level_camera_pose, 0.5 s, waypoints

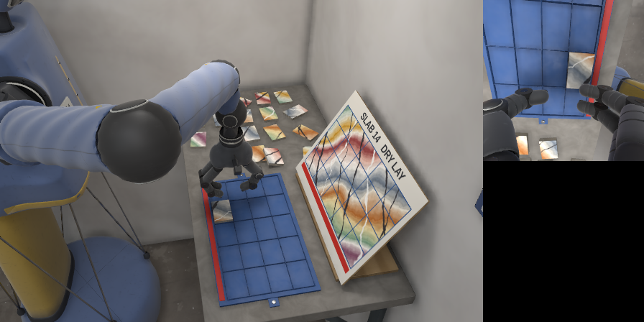R -40 918 909, -3 100 -1, -98 -3 -17, 48, tips 0 -36 159, 15 35 160, -15 34 160. Base. Camera 1810, -1 66 75, 100 1 0
R490729477497600499402497483048t500500500i500500500m500500500 B500500500

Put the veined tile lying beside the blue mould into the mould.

R517729518484599496403484483048i500500501m500501500
